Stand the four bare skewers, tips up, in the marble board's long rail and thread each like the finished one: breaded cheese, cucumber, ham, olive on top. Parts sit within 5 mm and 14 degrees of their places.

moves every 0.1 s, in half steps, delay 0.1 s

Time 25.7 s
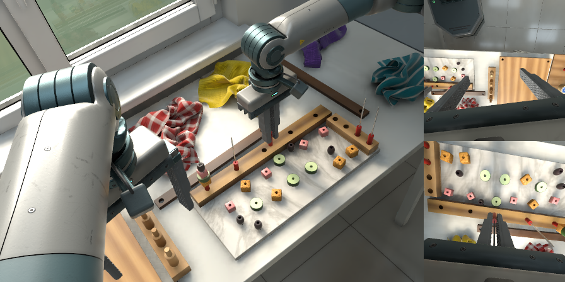C549 R507675397501600500419501442010e585603431 L460621310500600500431500428128e483549228

hold
hold
hold
hold
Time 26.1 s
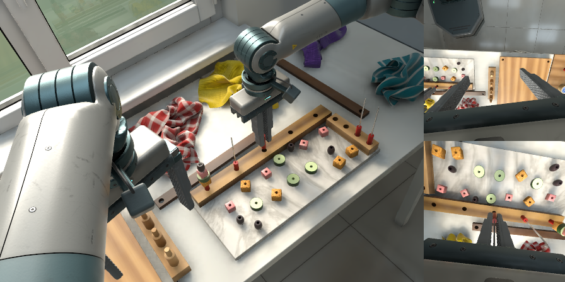C549 R504676397500600500419500442010e583604430 L460621311500600500431500428128e483549228

hold
hold
R504498503
hold
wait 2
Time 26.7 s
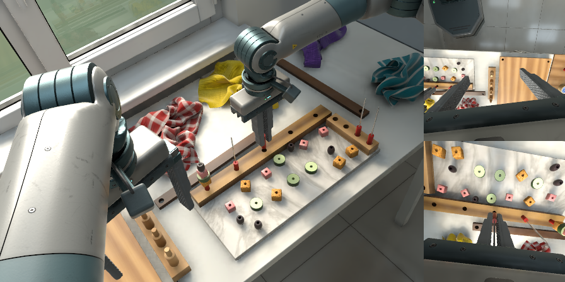C549 R504676397500600500419500442010e583604430 L460621310500600500431500428128e483549228

hold
R504504499
R504510499
R504516499
R502518500
R502522500
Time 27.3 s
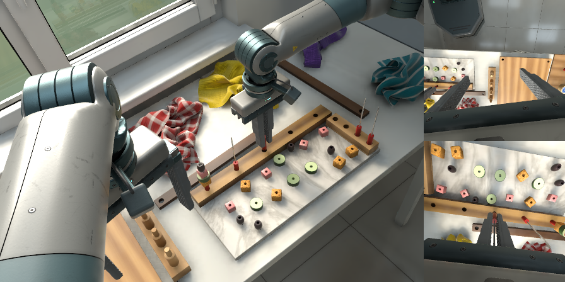C549 R505678397500600500419500442010e583605430 L460621310500600500431500428128e483549228

R502526500
R502526500
R502522500
hold
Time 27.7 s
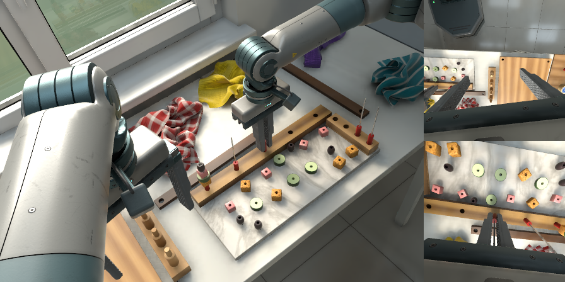C549 R504682397500600500419500442010e583608431 L460621310500600500431500428128e483549228

R504506499500500500519
hold
hold
hold
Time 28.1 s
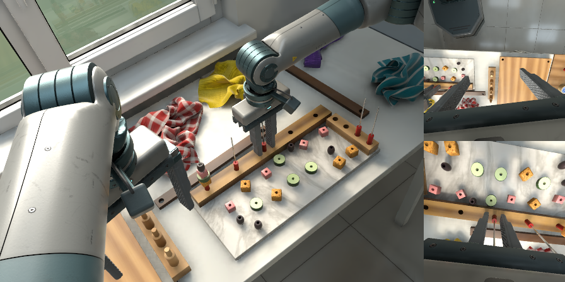C549 R504684397500600500419500442029e583609431 L460621310500600500431500428128e483549228

hold
R502498500
hold
hold
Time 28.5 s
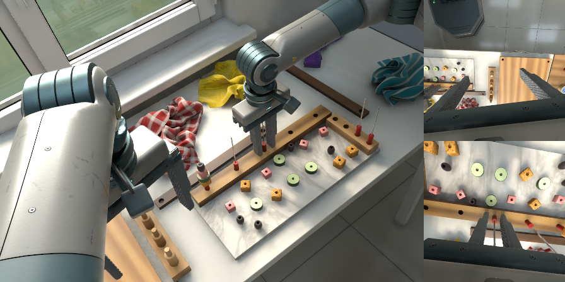C549 R505684397500600500419500442029e583609431 L460621310500600500431500428128e483549228

hold
hold
hold
hold
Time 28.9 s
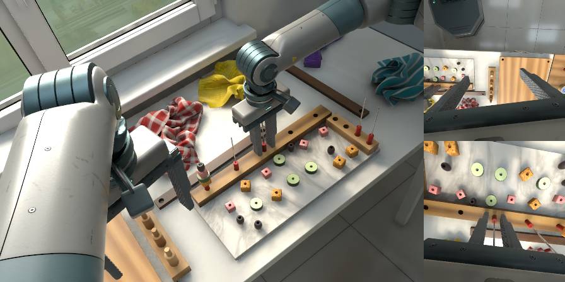C549 R504684397500600500419500442029e582609431 L460621310500600500431500428128e483549228

hold
R509494491
R521490481
R542482471
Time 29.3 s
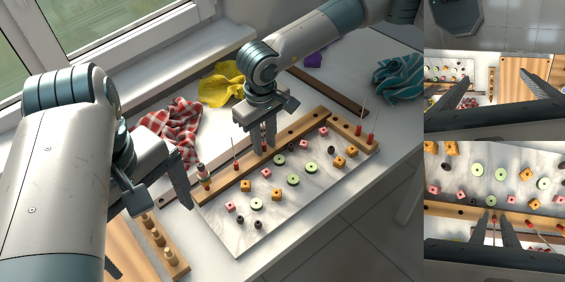C549 R505684397500600500419500442029e583609431 L460621310500600500431500428128e483549228

R566478472
R594480490e562480532
R615484513e589482544
R629488533
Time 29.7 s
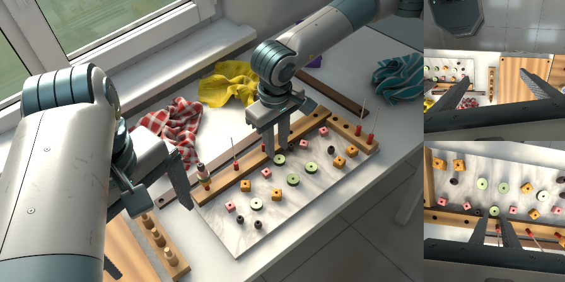C549 R514681393500600501419500441029e588606434 L460621310500600500431500428128e483549228

R633492544
R633492548
R631494550
R624496551e627504531
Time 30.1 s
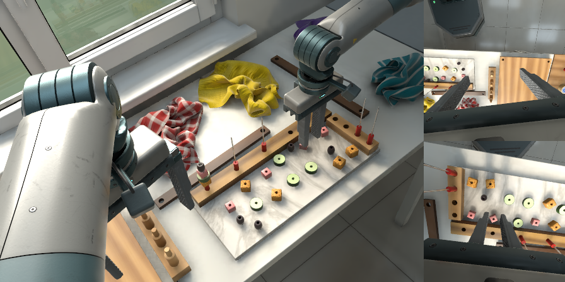C549 R537679400499600500419499442029e614605444 L461621311500600500431500428128e483549228

R614498550e624504525
R590498538
R563498527
R534498515
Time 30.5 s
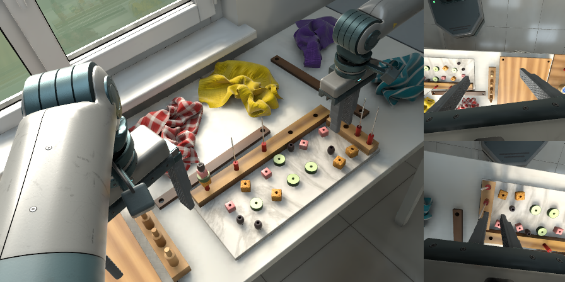C549 R554679407499600500419499442029e629605447 L461621311500600500431500428128e483549228

hold
hold
hold
hold
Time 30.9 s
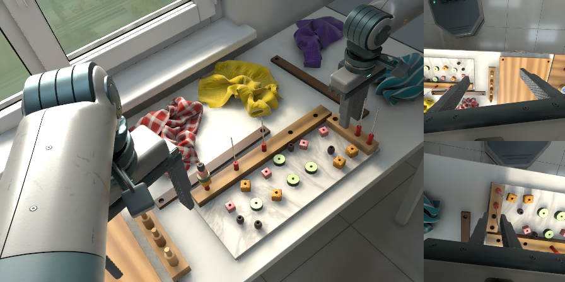C549 R558679409500600500419500442029e634606447 L461621311500600500431500428128e483549228

R502498498
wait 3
R510504487
R517512476
R522518469
R525518467
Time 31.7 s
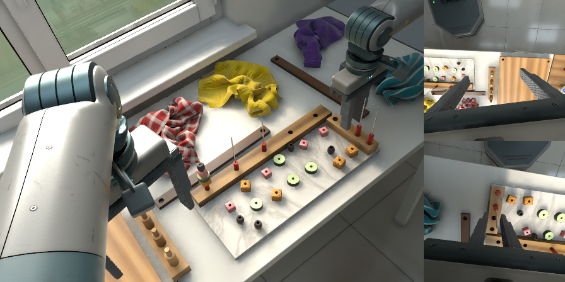C549 R559680408500600500419500442029e634606447 L461621311500600500431500428128e483549228

R520514474
R512508483
R507504491
hold
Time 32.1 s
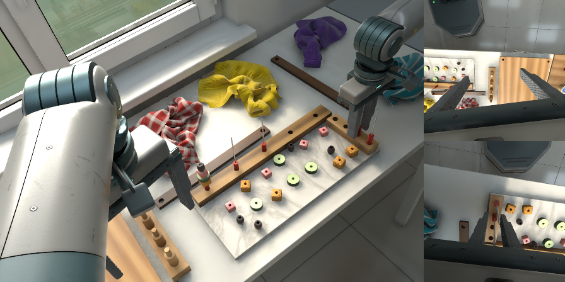C549 R562682403500600500419500442029e634607448 L461621311500600500431500428128e483549228

hold
R502498498500500500470
hold
hold
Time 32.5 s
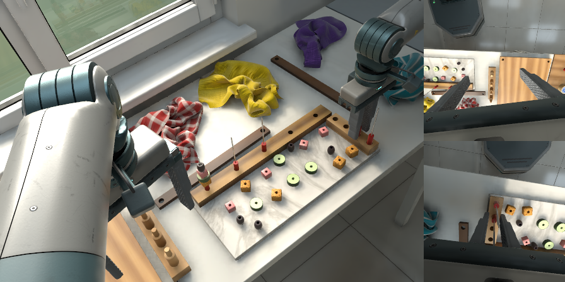C549 R562683403500600500419500442012e634608448 L461621311500600500431500428128e483549228

hold
hold
R502488500
R502476500
R500460500
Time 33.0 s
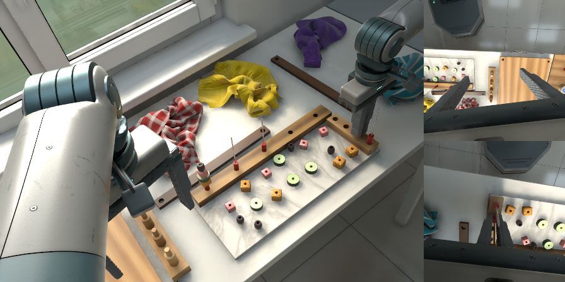C549 R562682403500600500419500442010e634607448 L461621311500600500431500428128e483549228

R496452499e499470496
R477456503
R453468508
R424484512
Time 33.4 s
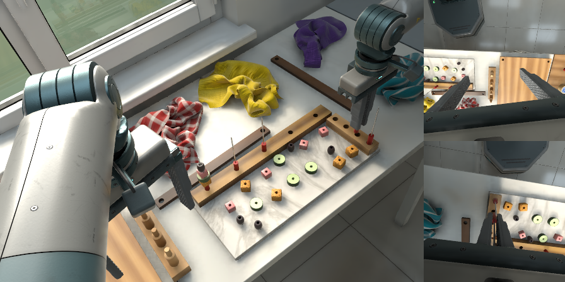C549 R559674403500600500419500441010e632602447 L461621311500600500431500428128e483549228

R401492517
R386498519
R380500520e400500479
R383504519e400500475
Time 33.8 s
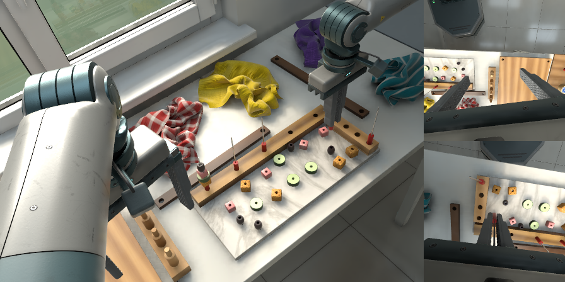C549 R544674406501600500419500442010e621602445 L460621311500600500431500428128e483549228

R391504518
R409504516
R430504513
R459506509
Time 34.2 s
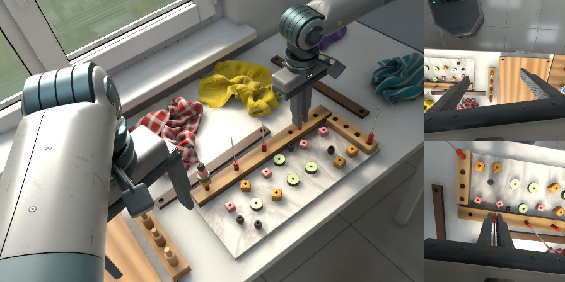C549 R526675409501600500419501442010e606602441 L460621311500600500431500428128e483549228

R481508504
hold
hold
hold
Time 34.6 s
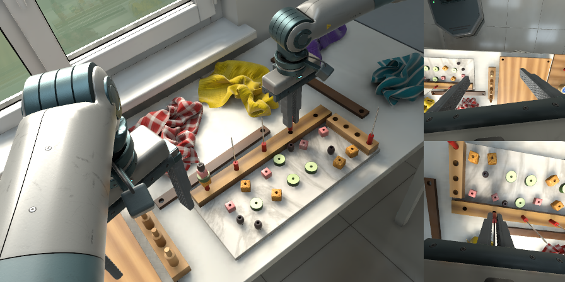C549 R522676410500600500419500442010e602604440 L460621311500600500431500428128e483549228

hold
R502504498
R502510498498500500500
R502516498
R502520500
R504524501
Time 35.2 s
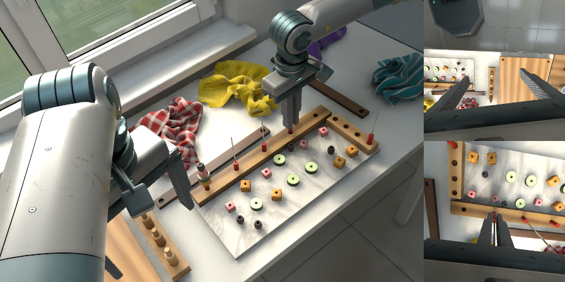C549 R522678410500600499419500442010e602605440 L460621311500600500431500428128e483549228

R504526501
R502526498
R502520498
R502512498
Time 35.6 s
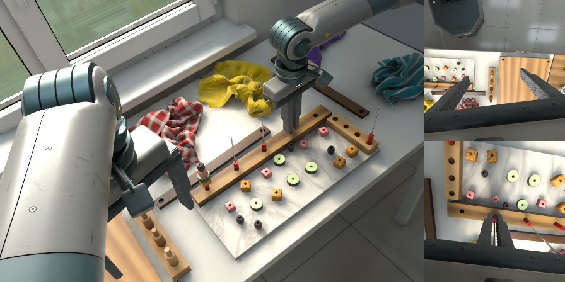C549 R522682410500600499419500442010e602607440 L460621311500600500431500428128e483549228

R502506500500500500519
hold
hold
hold
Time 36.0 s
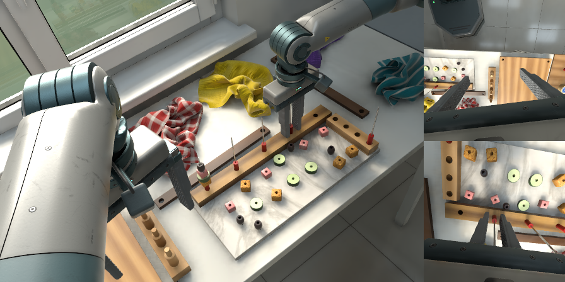C549 R522684410500600499419500442029e601608440 L460621311500600500431500428128e483549228

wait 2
R507494491
R517490480
R539482465
R562478456
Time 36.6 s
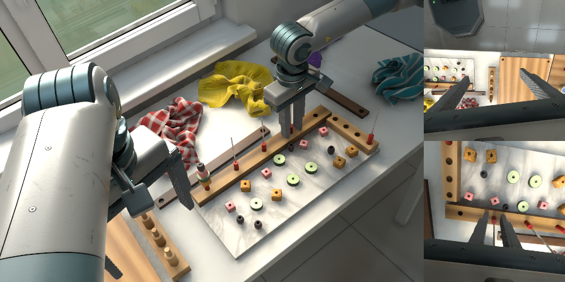C549 R523683409500600499419500442029e602608440 L460621311500600500431500428128e483549228

R588478461e554478515
R611482472500500500500
R623486484
R628490491
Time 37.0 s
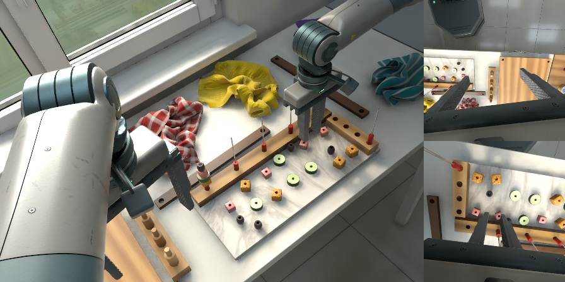C549 R535680402500600500419500442029e610605443 L460621310500600500431500428128e483549228

R624494496
R613496499500500498500
R589496502
R562496502
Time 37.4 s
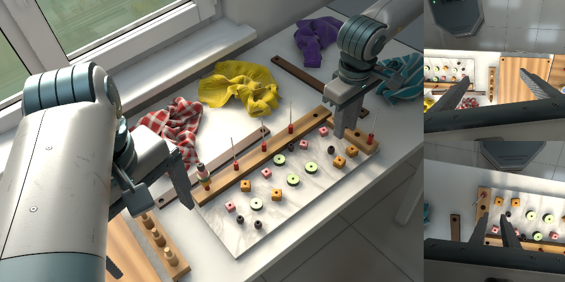C549 R555679401499600500419500441029e627605447 L461621311500600500431500428128e483549228

R534498501
hold
hold
hold
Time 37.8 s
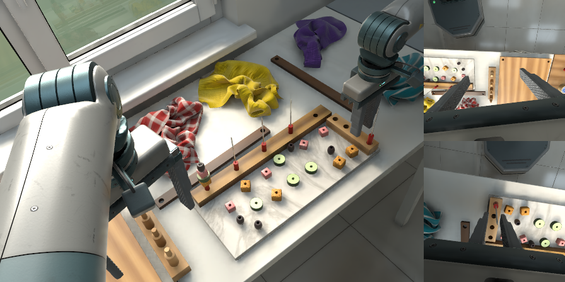C549 R563679402500600500419500441029e634605447 L461621311500600500431500428128e483549228

R510506487
R517512478
R524518469e500506502
R524518469e500506502
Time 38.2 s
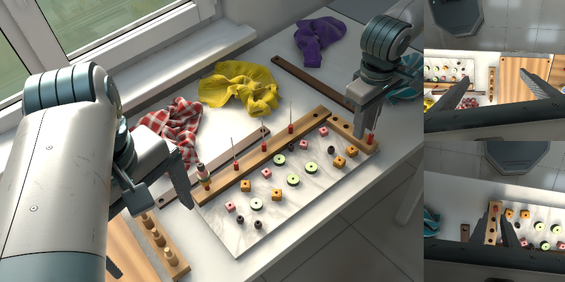C549 R565680400500600500419500441029e634606447 L461621311500600500431500428128e483549228

R520514474e500504502
R514508484
hold
hold
